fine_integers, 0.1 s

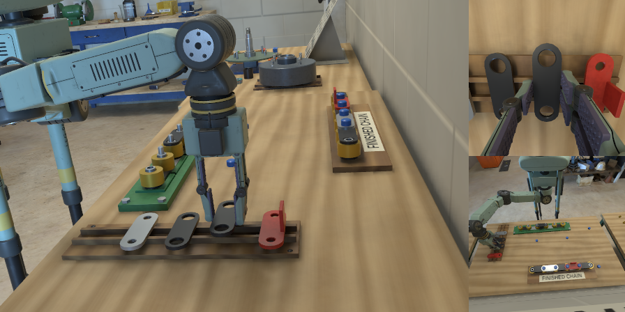R 713 -359 50, 0 0 -100, 99 11 0, 34. Base. Camera 933 -1031 380, -26 90 -33, 96 25 -9
71344,-35939,4968,20969,23387,13,3445,0,0,0

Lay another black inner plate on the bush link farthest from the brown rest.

69270,-31574,6310,20981,23388,15,2264,1,0,0
